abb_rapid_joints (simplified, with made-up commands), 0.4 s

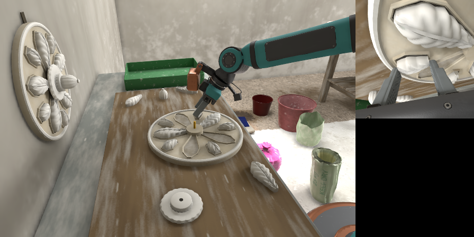R joints 32 -2 112 18 41 -33, 656 -315 53, 53 -9 -84, 16 99 -1, 49. Camera 700 495 488, 3 -86 -50, -100 -2 -4
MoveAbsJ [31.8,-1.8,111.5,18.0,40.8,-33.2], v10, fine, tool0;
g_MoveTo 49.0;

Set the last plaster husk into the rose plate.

MoveAbsJ [31.8,-1.7,112.0,18.2,40.3,-33.5], v20, fine, tool0;
g_MoveTo 39.0;
